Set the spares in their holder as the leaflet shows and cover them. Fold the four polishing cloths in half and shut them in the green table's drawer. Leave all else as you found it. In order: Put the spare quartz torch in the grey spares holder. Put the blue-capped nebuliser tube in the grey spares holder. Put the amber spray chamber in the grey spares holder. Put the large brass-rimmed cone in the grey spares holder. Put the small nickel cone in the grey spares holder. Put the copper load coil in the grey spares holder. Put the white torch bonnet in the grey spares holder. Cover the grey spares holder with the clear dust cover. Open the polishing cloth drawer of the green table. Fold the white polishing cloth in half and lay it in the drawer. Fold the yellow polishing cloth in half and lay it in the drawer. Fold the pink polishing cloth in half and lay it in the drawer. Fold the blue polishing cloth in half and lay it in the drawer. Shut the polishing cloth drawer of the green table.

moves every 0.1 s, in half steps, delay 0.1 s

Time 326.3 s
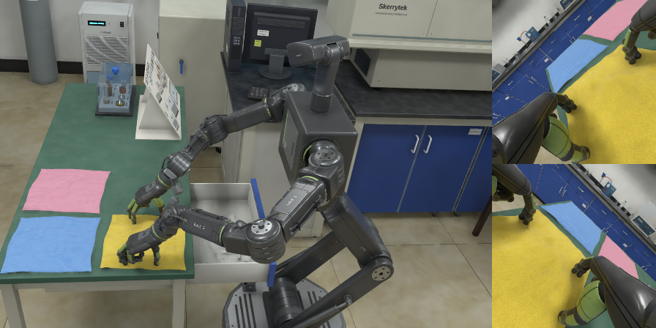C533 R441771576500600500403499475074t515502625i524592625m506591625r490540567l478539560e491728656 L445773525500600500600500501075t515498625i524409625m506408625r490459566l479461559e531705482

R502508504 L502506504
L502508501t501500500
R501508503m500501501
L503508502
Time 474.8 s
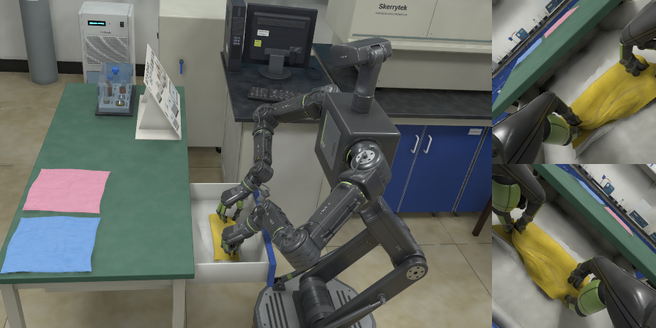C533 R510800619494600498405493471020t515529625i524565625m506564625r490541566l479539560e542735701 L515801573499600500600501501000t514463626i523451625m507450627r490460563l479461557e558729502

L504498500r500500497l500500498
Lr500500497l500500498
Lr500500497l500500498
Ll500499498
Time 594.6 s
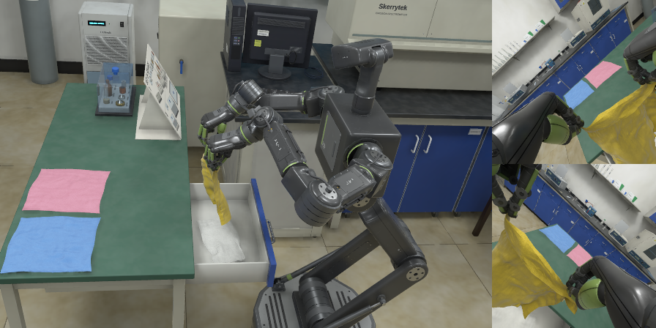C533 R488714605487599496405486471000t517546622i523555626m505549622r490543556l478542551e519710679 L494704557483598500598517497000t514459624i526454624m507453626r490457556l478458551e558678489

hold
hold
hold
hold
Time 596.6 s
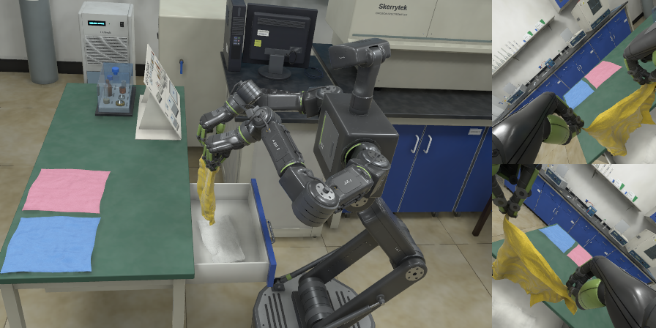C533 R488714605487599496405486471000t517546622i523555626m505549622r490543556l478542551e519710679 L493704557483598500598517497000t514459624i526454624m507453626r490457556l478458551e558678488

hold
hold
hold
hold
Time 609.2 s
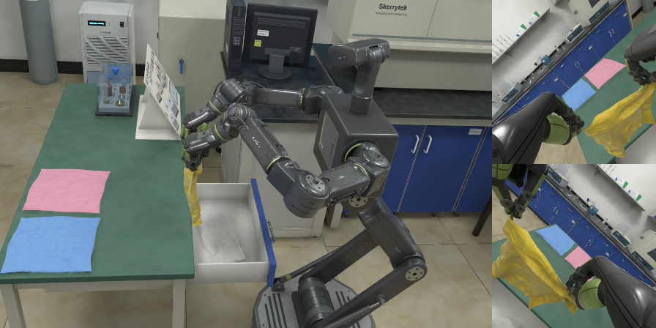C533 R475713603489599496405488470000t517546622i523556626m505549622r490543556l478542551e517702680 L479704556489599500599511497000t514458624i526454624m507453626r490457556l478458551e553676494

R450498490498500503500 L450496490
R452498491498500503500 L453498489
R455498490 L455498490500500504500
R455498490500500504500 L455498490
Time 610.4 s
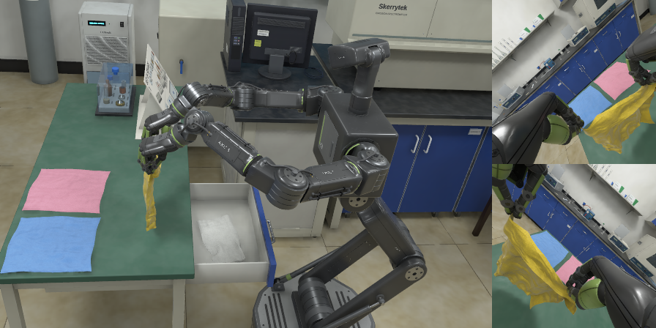C533 R444714596483598494406483470000t517546622i523556626m505549622r490543556l478542551e514699666 L448705548484599500599516497000t514459624i526454624m507453626r490457556l478458551e542679505

hold
hold
hold
L502498501
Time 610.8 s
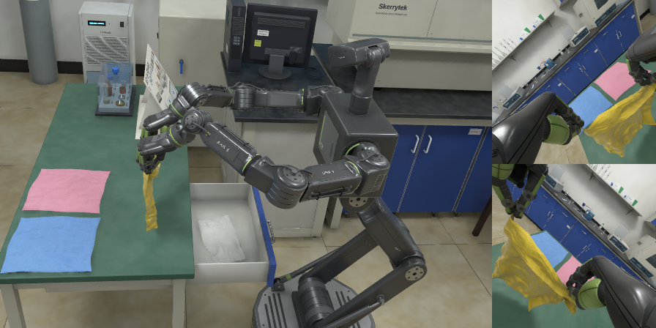C533 R443714596483598494406482470000t517546622i523556626m505549622r490543556l478542551e514699666 L448704548484599500599516497000t514459624i526454624m507453626r490457556l478458551e542679505

hold
hold
hold
hold
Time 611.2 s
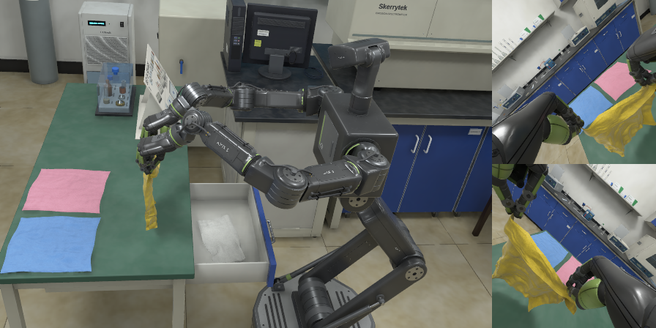C533 R443714596483598494406482470000t517546622i523556626m505549622r490543556l478542551e514699666 L447705548484599500599516497000t514459624i526454624m507453626r490457556l478458551e542679506

B505500500
B515500500
R497500501 B526500500
R491504499501500498500 B536500500
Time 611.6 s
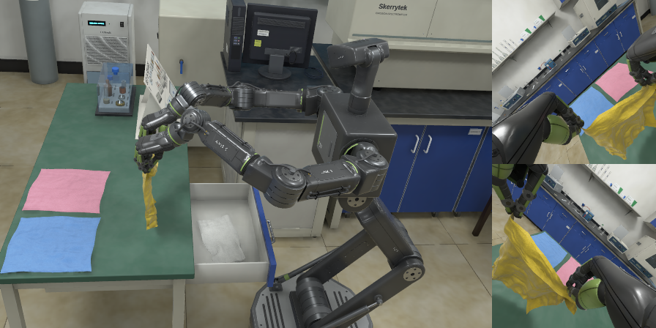C533 R440713596483598494406482470000t517546622i523556626m505549622r490543556l478542551e512699666 L445704548483599500598517497000t514459624i526454624m507453626r490457556l478458551e539679505

B543499500
B546499500
B543500500
B537500500
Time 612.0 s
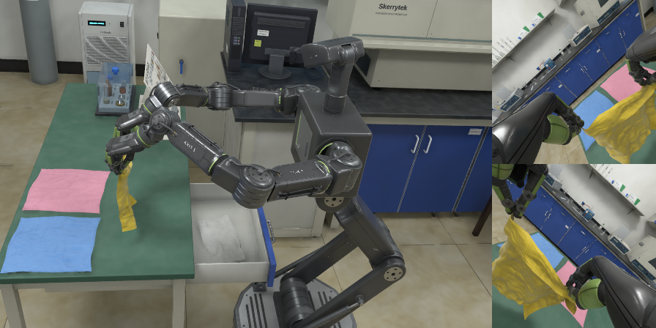C533 R419715593484599495406483470000t517546622i523556626m505549622r490543556l478542551e494699663 L424705546484599500599516497000t514459624i526454624m507453626r490457556l478458551e521679504

B529500500
B518500500
hold
hold
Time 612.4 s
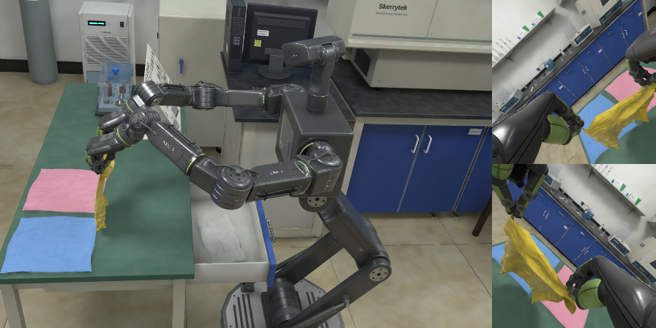C533 R409714592484599495406483470000t517546622i523556626m505549622r490543556l478542551e481698662 L413705544484599500599516497000t514459624i526454624m507453626r490457556l478458551e509679501

B500500500
hold
hold
hold
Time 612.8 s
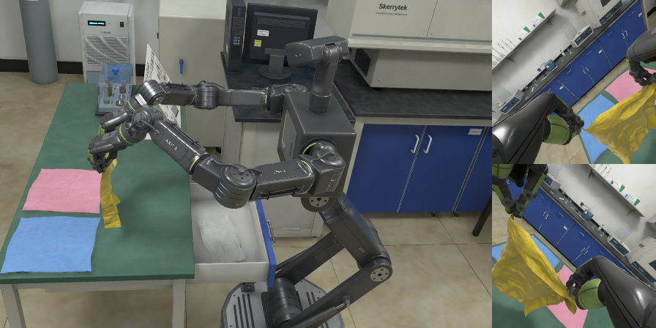C533 R411713592483598495406482470000t517546622i523556626m505549622r490543556l478542551e481698662 L415704544483599500598517497000t514459624i526454624m507453626r490457556l478458551e508679501

hold
hold
hold
hold
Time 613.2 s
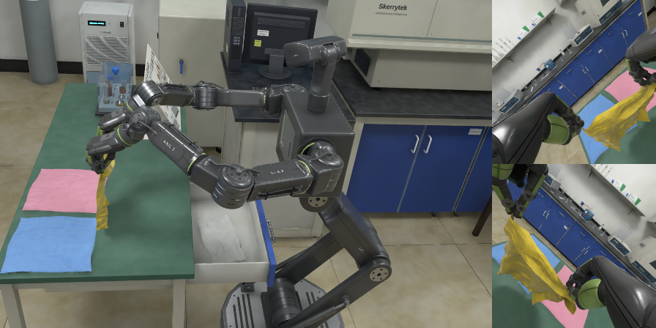C533 R410714592483598495406483470000t517546622i523556626m505549622r490543556l478542551e481699662 L414705544484599500599516497000t514459624i526454624m507453626r490457556l478458551e508679502

hold
hold
hold
hold
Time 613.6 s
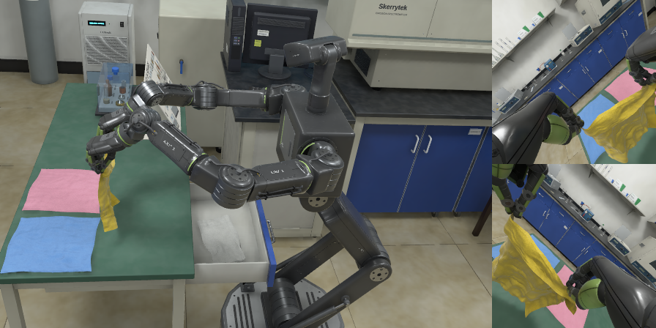C533 R409714592483598495406483470000t517546622i523556626m505549622r490543556l478542551e481699662 L414705544484599500599516497000t514459624i526454624m507453626r490457556l478458551e508679502

hold
hold
hold
hold
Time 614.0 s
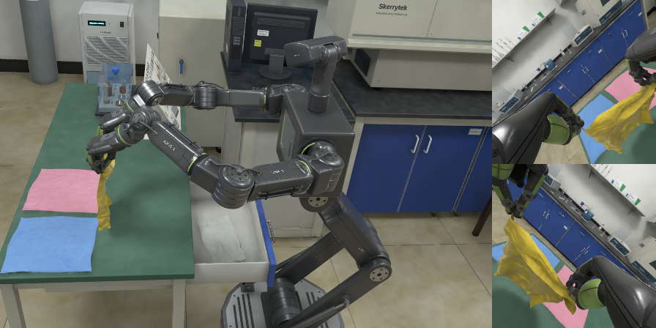C533 R410714592483598495406483470000t517546622i523556626m505549622r490543556l478542551e481699662 L414705544484599500599516497000t514459624i526454624m507453626r490457556l478458551e508679502

hold
hold
hold
hold
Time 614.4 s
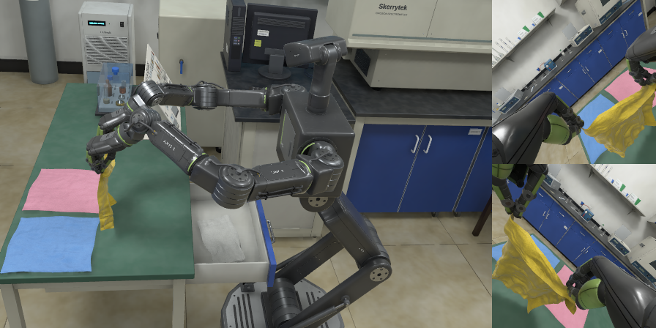C533 R409714592483598495406483470000t517546622i523556626m505549622r490543556l478542551e481699662 L414705544484599500599516497000t514459624i526454624m507453626r490457556l478458551e508679502

hold
hold
hold
hold
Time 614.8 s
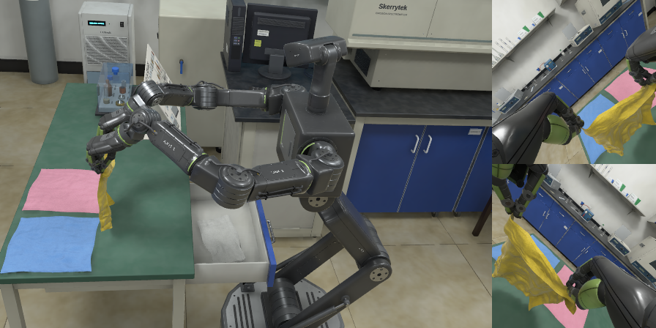C533 R409714592483598495406483470000t517546622i523556626m505549622r490543556l478542551e481699662 L414705544484599500599516497000t514459624i526454624m507453626r490457556l478458551e508679502

hold
hold
hold
hold
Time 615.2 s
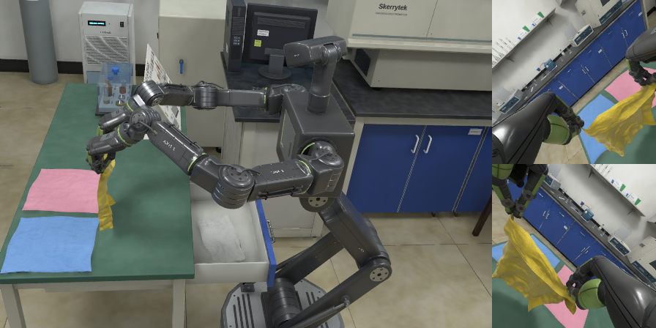C533 R409714592483598495406483470000t517546622i523556626m505549622r490543556l478542551e481699662 L414705544484599500599516497000t514459624i526454624m507453626r490457556l478458551e508679502

hold
hold
hold
hold
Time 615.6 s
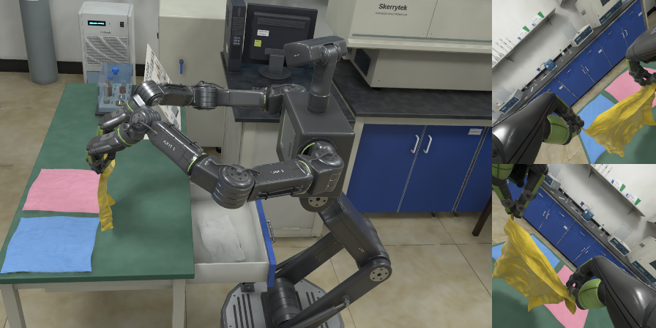C533 R409714592483598495406483470000t517546622i523556626m505549622r490543556l478542551e481699662 L414705544484599500599516497000t514459624i526454624m507453626r490457556l478458551e508679502

hold
hold
hold
hold
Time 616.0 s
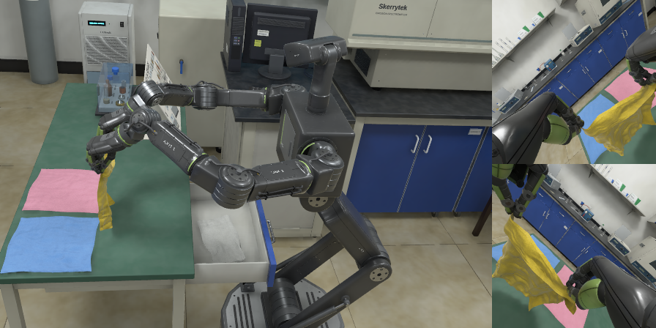C533 R409714592483598495406483470000t517546622i523556626m505549622r490543556l478542551e481699662 L414705544484599500599516497000t514459624i526454624m507453626r490457556l478458551e508679502

hold
hold
hold
hold
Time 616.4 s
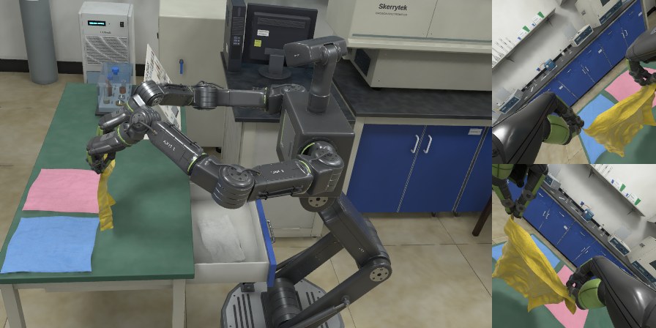C533 R409714592483598495406483470000t517546622i523556626m505549622r490543556l478542551e481699662 L414705544484599500599516497000t514459624i526454624m507453626r490457556l478458551e508679502

hold
R503504502 L503502502
R503510502 L503508502
R502518504 L503516502
R501522503501502498500 L503522502
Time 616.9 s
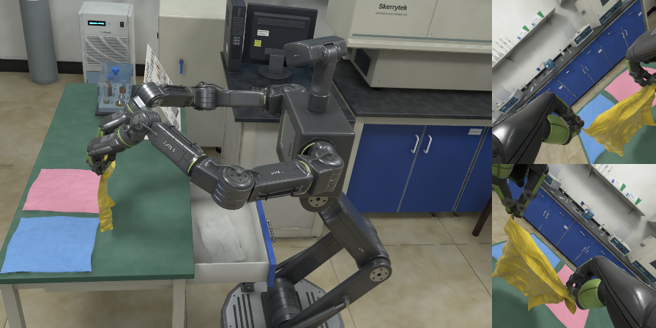C533 R410716592483598495406483470000t517546622i523556626m505549622r490543556l478542551e481699662 L414706544484599500599516497000t514459624i526454624m507453626r490457556l478458551e508680501

R501528503 L506526501
R505530503501500498500 L509528501501500498500
R512530503 L513528501
R517528503499500497500 L520528502
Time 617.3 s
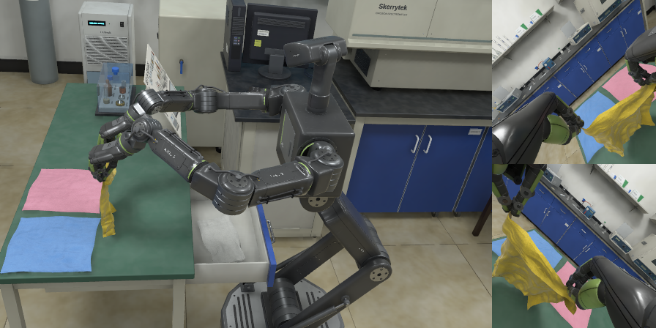C533 R410722593485599496406484471000t517546622i523556626m505549622r490543556l478542551e481703662 L415713545484599501599516497000t514459624i526454624m507453626r490457556l478458551e509683500

R523526504 L524528502499500497500
R526524503501500498500 L524526502
R526526503 L524526502499500497500
R523524504501500498500 L524526502
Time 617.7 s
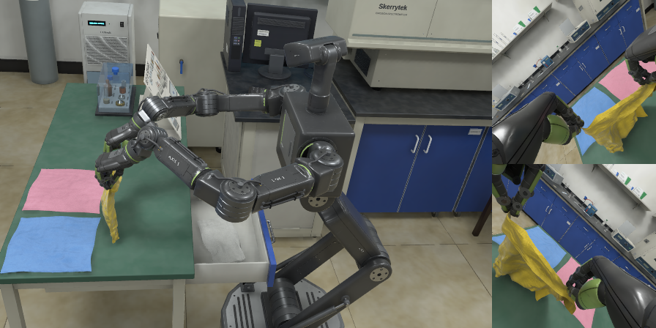C533 R414729593486599496405486471000t517546622i523556626m505549622r490543556l478542551e482707665 L420719545486599500599514497000t514458624i526454624m507453626r490457556l478458551e511686497

R521524503500500496500 L524526502499500497500
R521524503 L524526502e508504491
R524522502501500498500e504510509 L526526503499500497500
R524522502501500498500 L527524502
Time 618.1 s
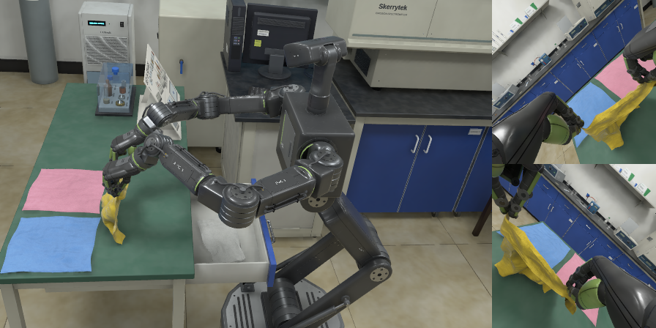C533 R419735593488599496405488471000t517546622i523556626m505549622r490543556l478542551e483711667 L425726545487599500599513497000t514458624i526454624m507453626r490457556l478458551e513688494

R522520501501500498500 L526524503501500498500
R524524502 L527526502502500497500
R523522504501500498500 L527522502
R523520504499500497500 L526524503499500497500
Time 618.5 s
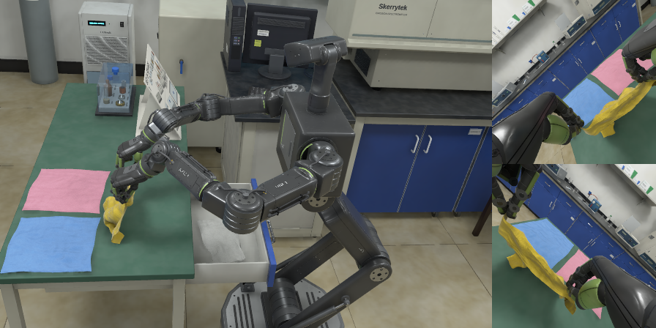C533 R424740594489599497405489471000t517546622i523556626m505549622r490543556l478542551e485713669 L430731545489599501599511497000t514458624i526454624m507453626r490457556l478458551e515690491

R524518502499500497500 L526524503
R526520503 L526522503
R526520503501500498500 L529522503
R526520503501500498500 L529524503499500497500
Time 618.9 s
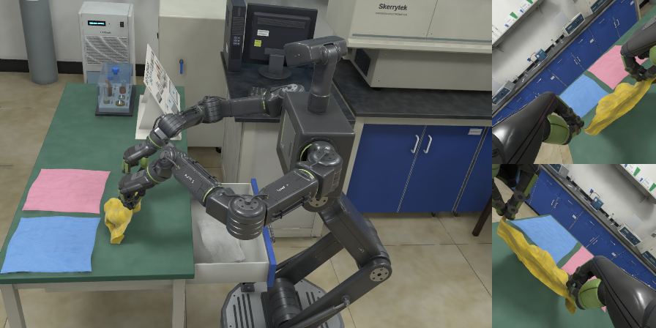C533 R429745594491600497405490471000t517546622i523556626m505549622r490543556l478542551e486717672 L436737546490599500599510497000t514458624i526454624m507453626r490457556l478458551e518693489

R524518502 L529522503
R523518504501500498500 L527522504
R526518503 L529522503501500498500
R526518503501500498500 L529522503
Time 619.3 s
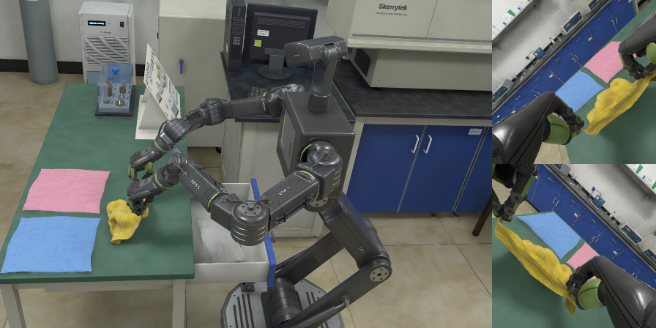C533 R434749595492600498405492471000t517546622i523556626m505549622r490543556l478542551e488720673 L442743546491600500600509497000t514458624i526454624m507453626r490457556l478458551e520695487

R526518503 L529520503499500497500
R526518503499500497500 L529522503
R525516505 L529522503
R524516502501500498500 L529522505501500498500
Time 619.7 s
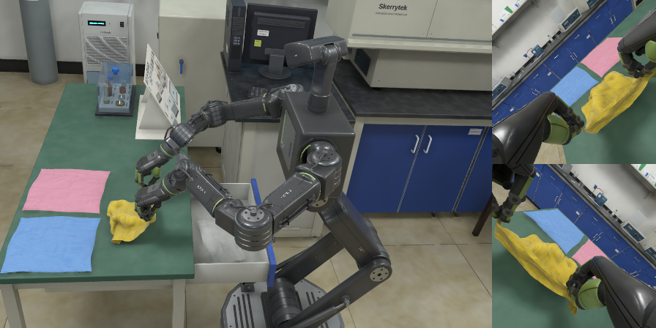C533 R439754595493600498405493471000t517546622i523556626m505549622r490543556l478542551e489723675 L447748547493600500600507497000t514458624i526454624m507453626r490457556l478458551e523698485

R524516502e503504506 L530522504
R526516503501498498500 L529520503499500497500
R526514503 L529520503
R526514503499500497500 L529520505
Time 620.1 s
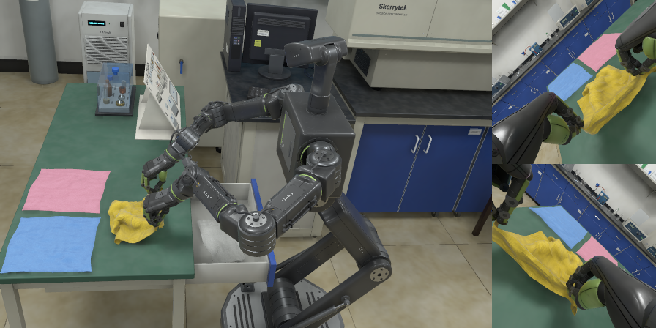C533 R444758595494600498405494470000t517546622i523556626m505549622r490543556l478542551e490724677 L454753547494600500600506497000t514458624i526454624m507453626r490457556l478458551e525700483

R526516503 L529520503501500498500e510506494
R526516503501500498500 L529522503e507500495
R524514502 L530520504499502497500e506504497
R526514503501500498500 L530518504
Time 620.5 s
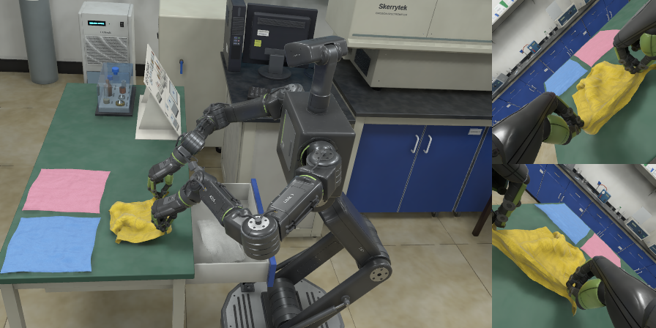C533 R449762596496600499405496471000t517546622i523556626m505549622r490543556l478542551e492727678 L460758548495600500600505497000t514458624i526454624m507453626r490457556l478458551e527701482

R526512503501500498500 L530518504
R526512503501500498500 L531520502499500497500
R526510503499500497500 L533518503
R526510503499500497500 L530518504
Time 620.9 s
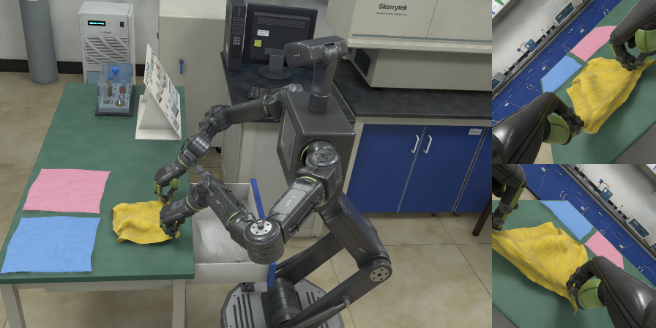C533 R455765596497600499404497471000t517546622i523556626m505549622r490543556l478542551e494729679 L466763548497600500600503496000t514458624i526454624m507453626r490457556l478458551e530704481

R526512503501500498500 L532518505501500498500
R526512503502500497500 L531516502
R524508502 L529514503499500497500
R520506502 L526512503
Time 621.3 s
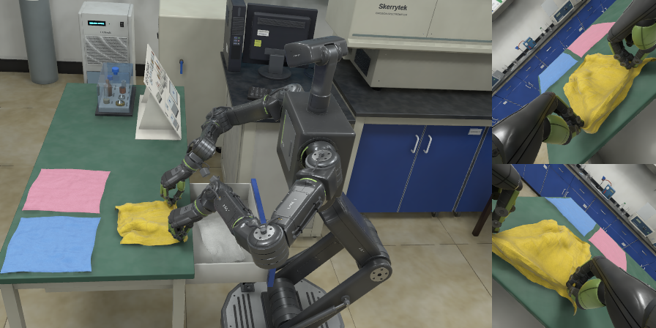C533 R460767597499600500404499471000t517546622i523556626m505549622r490543556l478542551e495731680 L473767548498600500600502496000t514459624i526454624m507453626r490457556l478458551e532706479

R514504504 L520510502499500497500
R511504504501500498500 L515506502
hold
hold
